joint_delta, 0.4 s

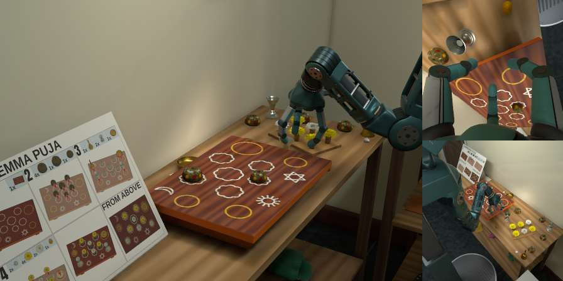R joints -27 9 125 -47 -113 -120, 416 80 112, 14 2 -99, -53 85 -6, 61, tips 0 -39 152, 33 19 153, -33 19 153. Torso joints 637. Base. Camera -166 1531 763, 46 -79 -40, -86 -51 3

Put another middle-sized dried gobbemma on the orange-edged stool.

R684491489536514448499t500501501i500500500m500500500 B500500500
